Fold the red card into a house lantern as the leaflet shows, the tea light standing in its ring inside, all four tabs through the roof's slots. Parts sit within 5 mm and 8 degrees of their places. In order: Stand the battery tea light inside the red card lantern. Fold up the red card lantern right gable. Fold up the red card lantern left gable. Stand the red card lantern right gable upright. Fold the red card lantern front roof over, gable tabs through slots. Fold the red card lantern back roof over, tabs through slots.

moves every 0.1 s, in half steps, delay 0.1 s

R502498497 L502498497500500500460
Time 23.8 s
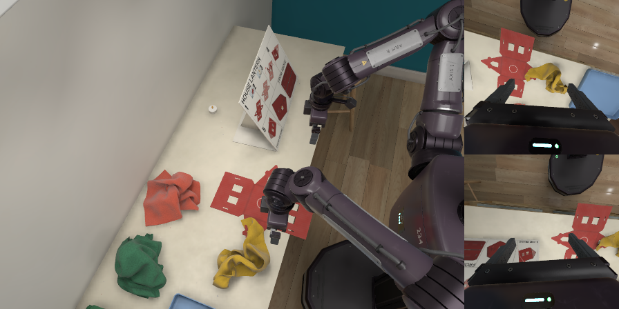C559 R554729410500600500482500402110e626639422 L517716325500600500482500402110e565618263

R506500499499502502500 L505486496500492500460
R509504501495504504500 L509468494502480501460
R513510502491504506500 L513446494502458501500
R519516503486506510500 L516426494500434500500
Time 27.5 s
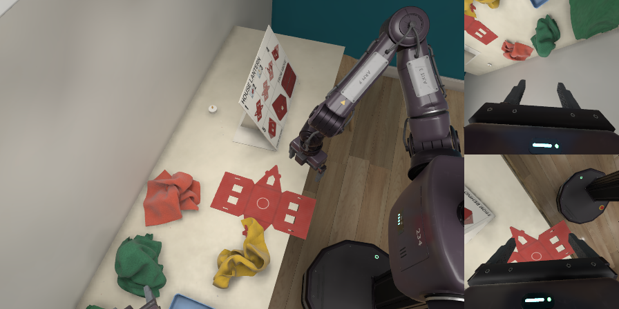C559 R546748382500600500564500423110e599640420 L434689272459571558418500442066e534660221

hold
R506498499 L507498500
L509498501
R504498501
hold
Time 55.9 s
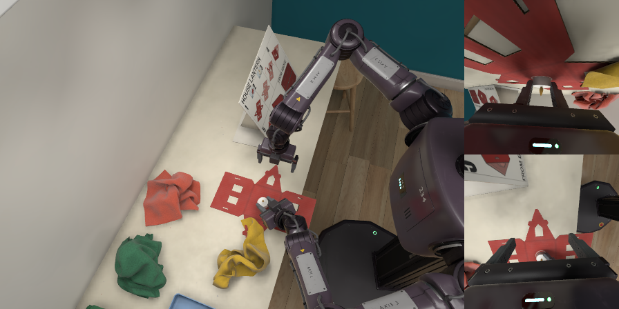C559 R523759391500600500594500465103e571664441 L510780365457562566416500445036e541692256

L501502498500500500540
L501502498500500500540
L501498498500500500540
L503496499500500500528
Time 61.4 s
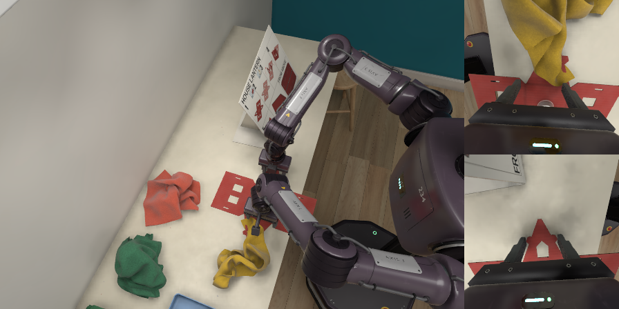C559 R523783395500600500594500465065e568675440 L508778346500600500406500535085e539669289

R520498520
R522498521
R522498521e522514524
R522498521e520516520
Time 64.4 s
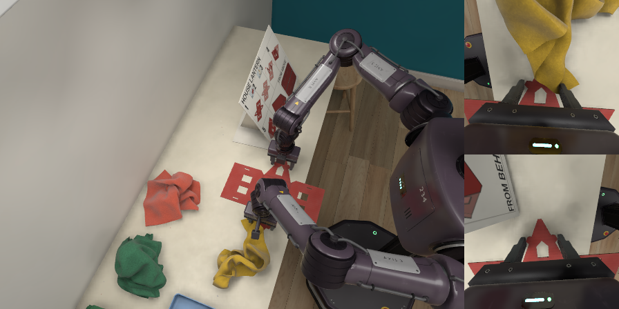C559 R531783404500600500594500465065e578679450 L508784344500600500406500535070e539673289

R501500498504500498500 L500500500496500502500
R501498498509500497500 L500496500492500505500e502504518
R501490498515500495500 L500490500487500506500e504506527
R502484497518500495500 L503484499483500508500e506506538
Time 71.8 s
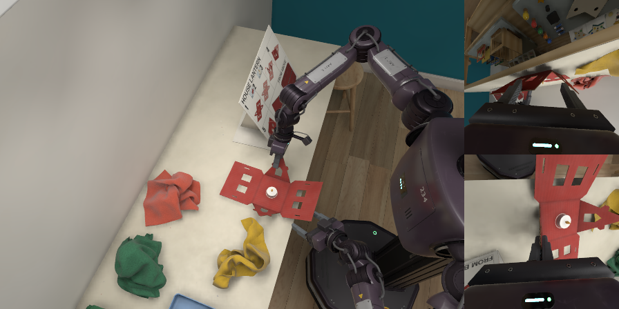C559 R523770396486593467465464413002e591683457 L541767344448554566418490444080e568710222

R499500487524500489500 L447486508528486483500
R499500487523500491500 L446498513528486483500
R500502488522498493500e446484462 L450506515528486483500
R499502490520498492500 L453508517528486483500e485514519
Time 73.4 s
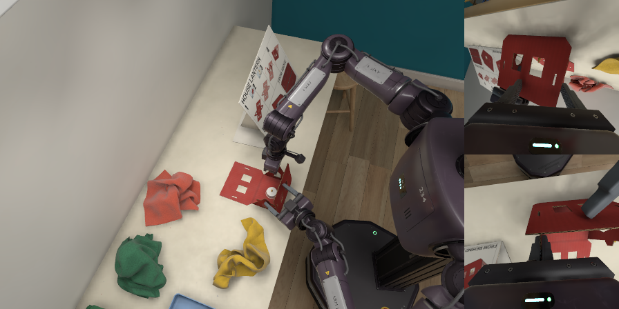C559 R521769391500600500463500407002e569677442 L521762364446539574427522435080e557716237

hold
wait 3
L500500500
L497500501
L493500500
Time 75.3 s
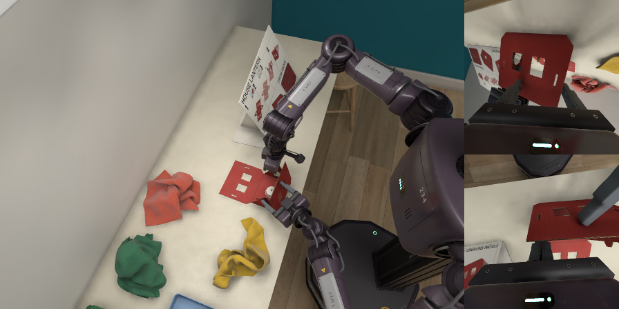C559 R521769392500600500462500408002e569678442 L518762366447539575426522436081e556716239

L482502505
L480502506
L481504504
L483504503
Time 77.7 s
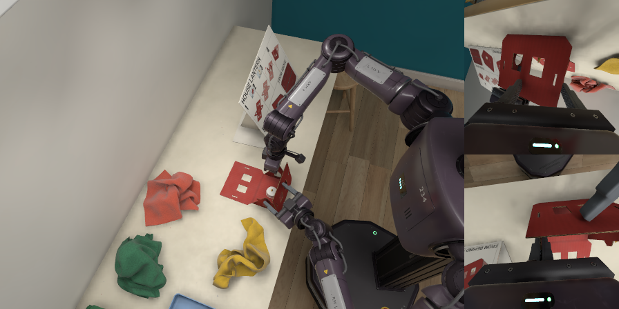C559 R521769392500600500463500407002e569677442 L520762365446539575427522436080e557716238

L499500504
hold
L502498501
L502498501
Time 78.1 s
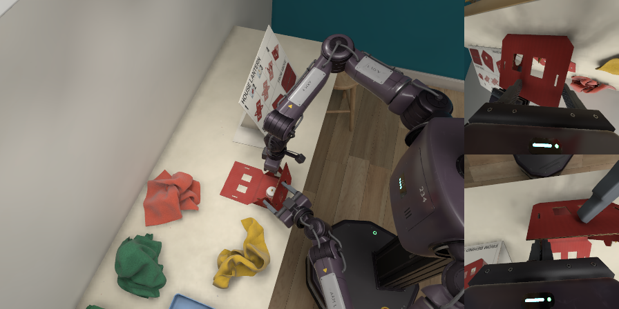C559 R521769392500600500463500407002e569677442 L520762366446539575427522436080e556716239

hold
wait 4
L502500501
L501500503
hold
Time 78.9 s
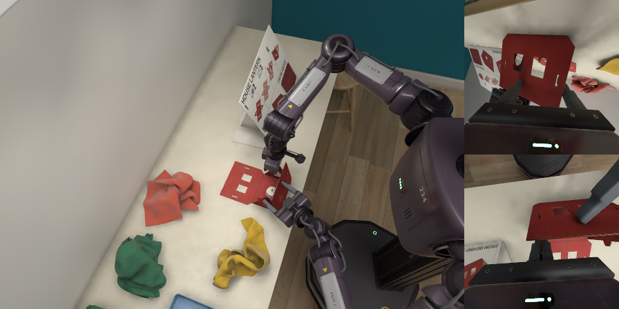C559 R521769392500600500463500407002e569677442 L520762367446539575427522436080e556716239

L499498502
L498498503
L498498503
L498500503
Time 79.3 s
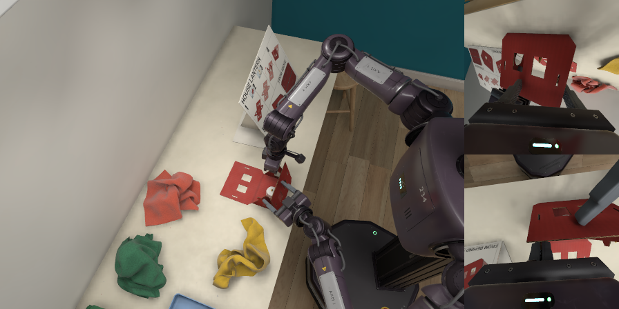C559 R521769392500600500462500407002e569677442 L519762367446539575427522436080e556716239

R504502498500498500500 L495500504
L492500505
L490500505
L488502504
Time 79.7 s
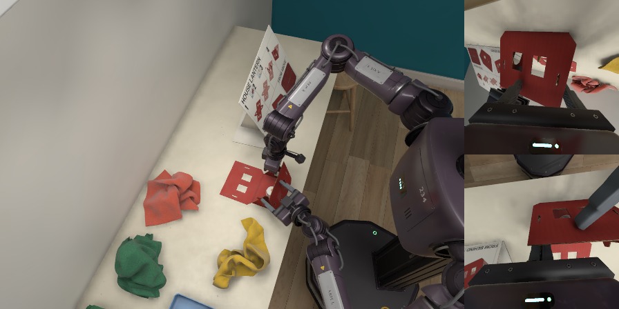C559 R521769392500600501463501407002e569677442 L517762368446539575427522436080e555717240

L488502504
L489500502
L494500501
L496498499
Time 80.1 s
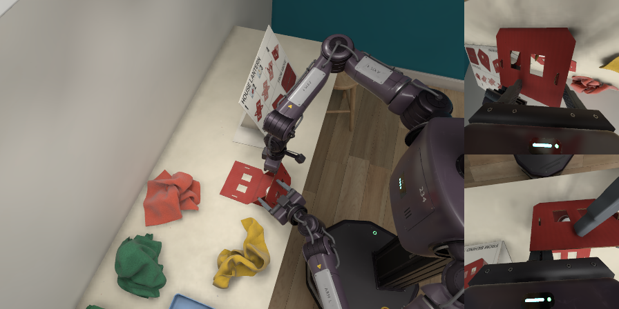C559 R521769392500600501463501407002e569677442 L515763369447539575427522436080e555717241

hold
hold
R501498498500500500500
L498500499
hold
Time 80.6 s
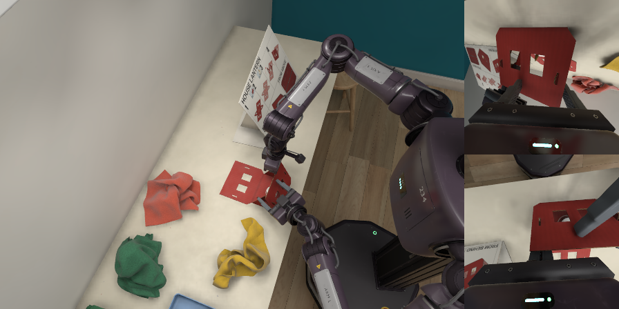C559 R521769392500600501462501408002e569677442 L515763369447539575426522436080e555716241

hold
R503498499500500500500
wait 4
R503498499500500500535 L501500498499500502528
L504500498
hold
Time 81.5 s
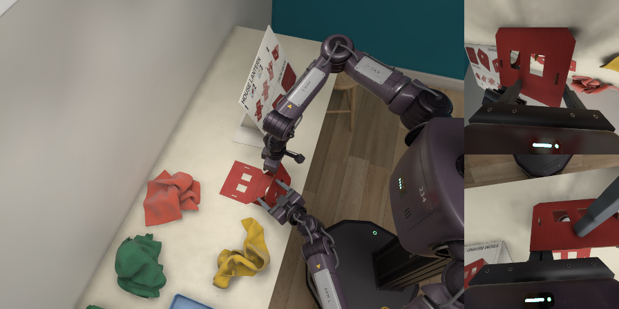C559 R521769392500600501461501408002e569677442 L515763369446539575426522436080e555717241

L506498499
R501498498 L506498499
hold
R502500497500498500500
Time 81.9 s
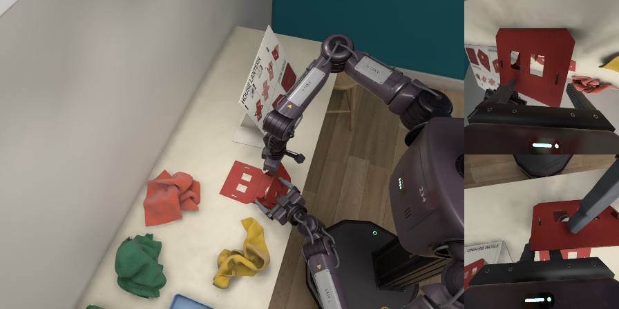C559 R521769392500600501462501408037e569677442 L515763368446539575426522436108e555717241

R499504497500496500500
R482504502 L501498498
R461504508 L499500497
R445510504 L497500493
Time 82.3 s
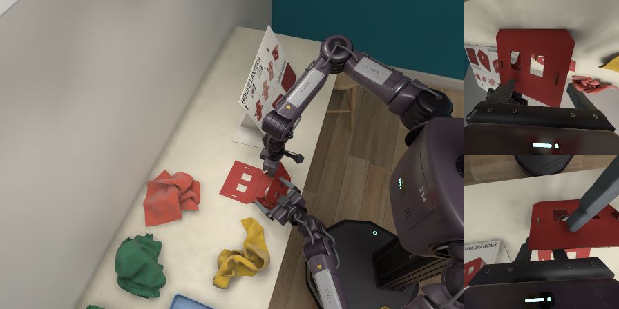C559 R518770392500600501463501407037e567678440 L515763368446539575426522436108e555717241

R434516495499502502500 L497500491
R429520480 L495500490
R434524469 L493500488
R444524466e458512432 L495502490
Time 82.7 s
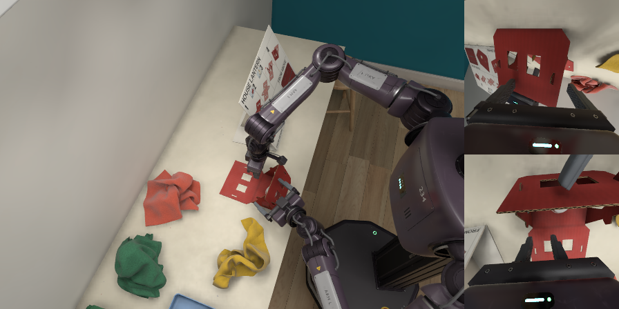C559 R503774390500600500462500407037e558681429 L514763367446539575426522436108e556716240

R455520470 L497500493
R472510481 L501500496
R488504492
hold
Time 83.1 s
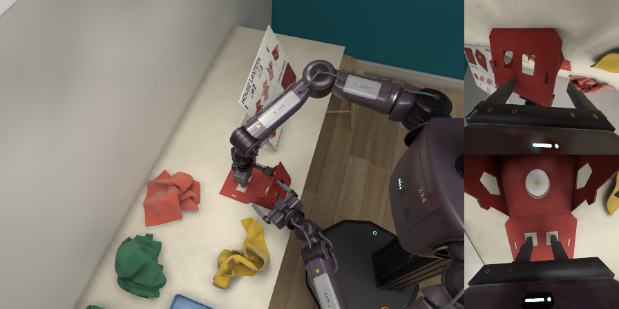C559 R494778385500600500462500407037e554683421 L513764365446539575426522436108e556716239

hold
hold
hold
R503502499500502500497 L500498500
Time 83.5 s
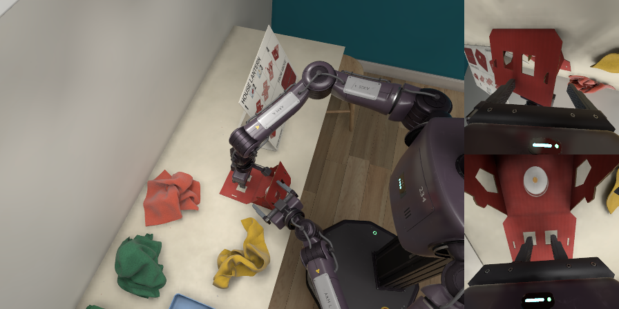C559 R494778385500600500462500407037e554683421 L513764365446539575426522436108e556716239

R503508502
R502514504 L501498503
R502518504500502500497 L499498504500502500500
R501516503 L498498503
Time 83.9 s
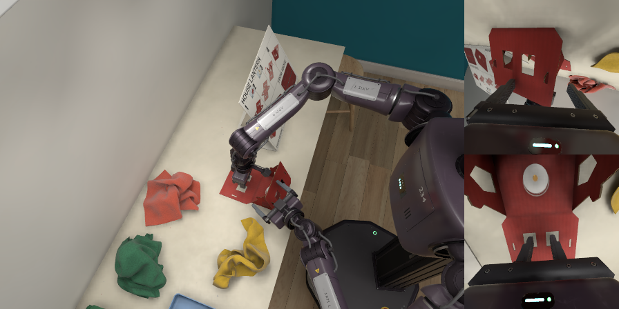C559 R494782386500600500461500408030e553684421 L512764366447539575426522436108e556716239

R502512501500500500497
R503508499 L500498500
R503504499500500500497 L502498501500502500500
hold
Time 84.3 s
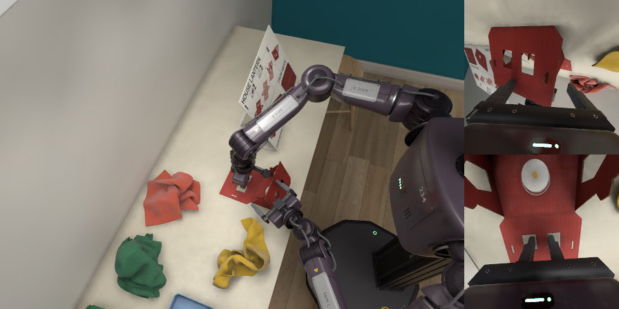C559 R494783386500600500461500408024e553685420 L512763366447539576426522437108e555715240

R503504499500500500497
hold
R503504499500500500497
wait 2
R504500501
R504496501
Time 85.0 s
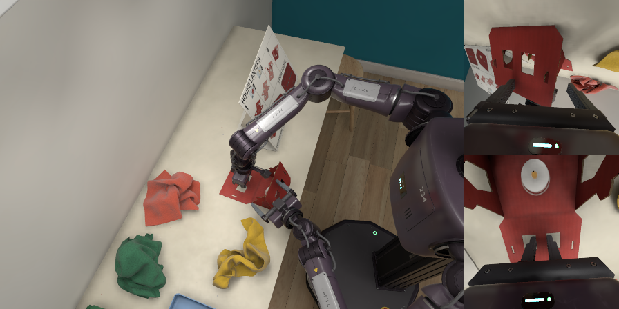C559 R494783386500600500461500408021e553685420 L512763366448539576425522437108e555715240

R506488499
R507480497
R509472497
R511470498
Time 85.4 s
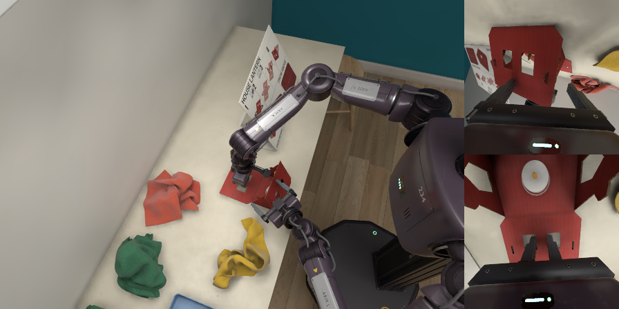C559 R494781386500600500461500408022e554684422 L512763366448539576425522438109e555715239

R513470494
R516472494
R519476493
R518480495
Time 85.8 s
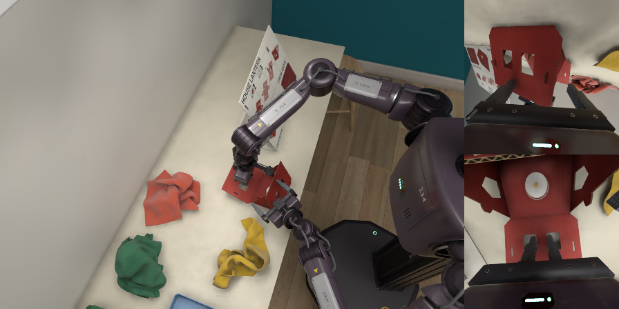C559 R497775385499600500461500408022e555681424 L512763366448539576425522438109e555715239

R512486496 L500500500500498500500
R508492495
hold
hold
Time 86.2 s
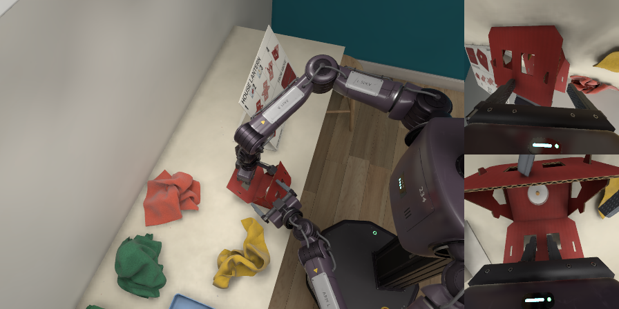C559 R498773384500600500461500408021e556680425 L512763366448539576425522437109e556716239

hold
R503498499500500500521
R502500501
R499502502
R499504502
R497504501
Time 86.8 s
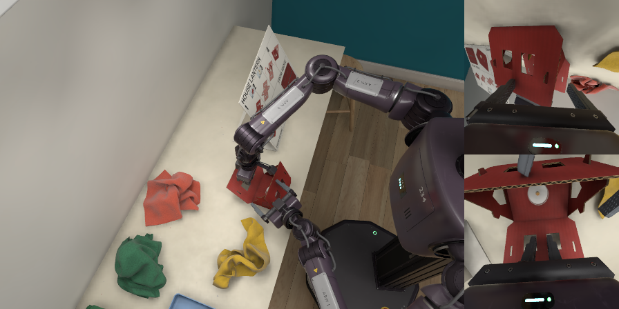C559 R498773384500600500461500408022e555681424 L512763366448539576425522437109e555716239

R492500505
R478486512
R459472519e486484470
R439464527
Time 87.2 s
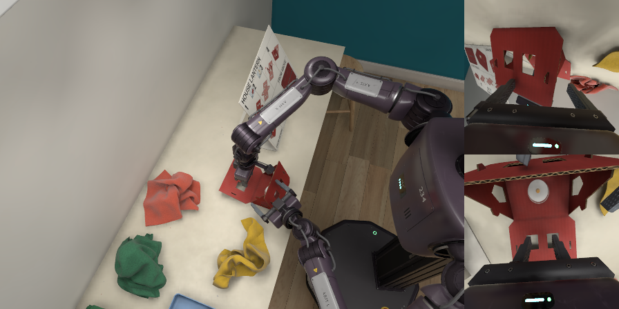C559 R494772386500600500461500408042e554679421 L512763366448539576426522437108e555716240

R426464533
R430484533
R439508532501502498500e469522394
R454530523500500500500e479538398
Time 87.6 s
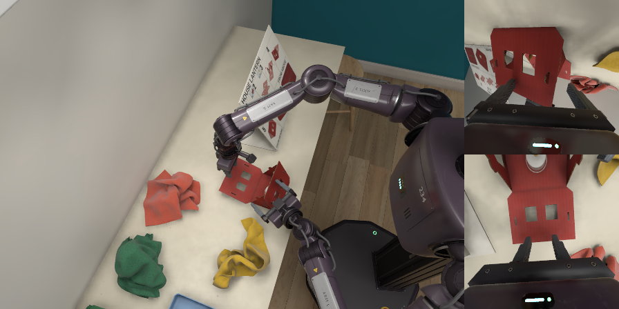C559 R479768393501600500460500408042e548680405 L512763366448539576426522437108e555716240

R473546509e491554427
R503550502e497546472
R522530495
R530502494
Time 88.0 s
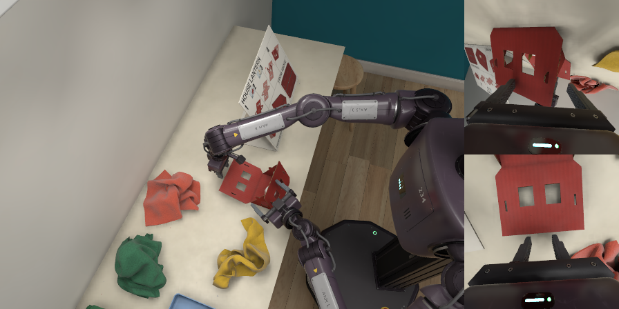C559 R474777395501600500461500408042e547687400 L512764366448539576426522437108e555716239

R530476491
R531458489
R535452487e510460540
R544450484e514460538
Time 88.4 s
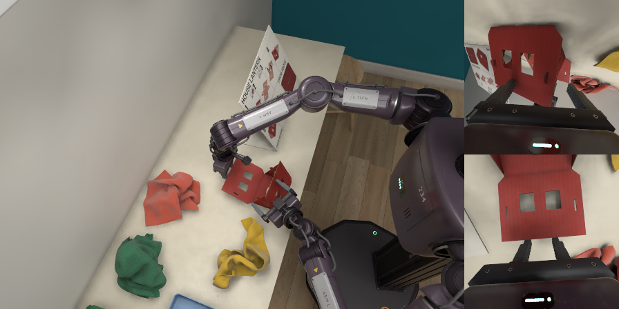C559 R479771393500600500461500408042e550678411 L512763367448539576425523437109e556716239

R551452481e517466540
R558456478e520472542
R564460475e519472536
R568470473e521466530
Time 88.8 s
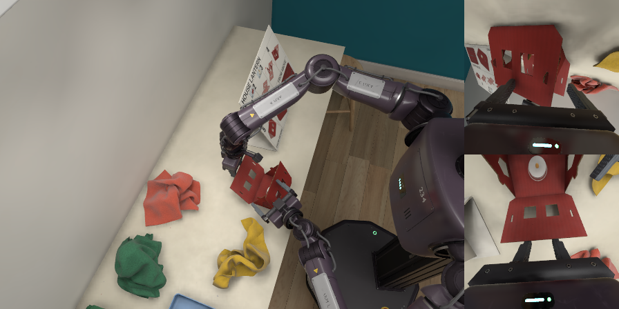C559 R490761388500600500461500408042e555671422 L512763366448539576425523437109e556716239

R571480472e520474528
R570488474
R564496475
R552500479
